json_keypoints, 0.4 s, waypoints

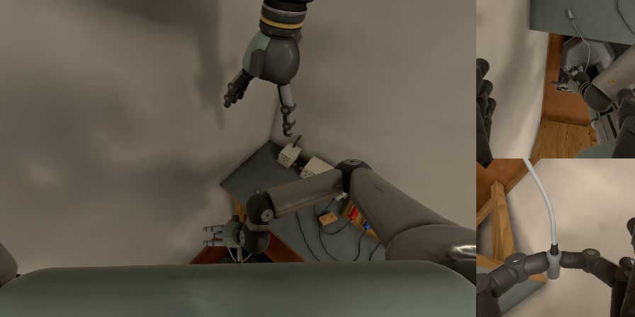R 273 42 96, 25 38 -89, -22 92 33, 7, tips 0 -14 127, 23 78 145, 0 10 129, -23 78 145. L 422 -53 535, 6 8 -100, -65 -75 -10, 126, tips 0 76 145, 23 -74 147, 0 -74 147, -23 -74 147. Base. Camera 128 -1 752, 61 -1 -80, -2 -100 0
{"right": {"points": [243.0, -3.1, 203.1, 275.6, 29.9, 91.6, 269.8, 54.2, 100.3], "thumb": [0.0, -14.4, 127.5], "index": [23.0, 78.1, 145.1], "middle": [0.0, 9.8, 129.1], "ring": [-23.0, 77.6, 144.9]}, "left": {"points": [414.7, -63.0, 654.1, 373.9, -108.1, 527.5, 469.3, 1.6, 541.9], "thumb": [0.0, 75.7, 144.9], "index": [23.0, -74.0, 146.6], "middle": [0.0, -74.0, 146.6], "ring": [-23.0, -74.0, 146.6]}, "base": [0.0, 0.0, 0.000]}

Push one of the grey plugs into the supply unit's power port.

{"right": {"points": [375.8, -50.8, 214.9, 399.9, -32.9, 98.3, 401.8, -13.7, 103.3], "thumb": [0.0, 2.5, 115.5], "index": [23.0, 77.7, 145.3], "middle": [0.0, -15.5, 111.2], "ring": [-23.0, 77.2, 145.1]}, "left": {"points": [415.1, -64.3, 653.9, 374.2, -109.3, 527.2, 469.6, 0.4, 541.7]}}
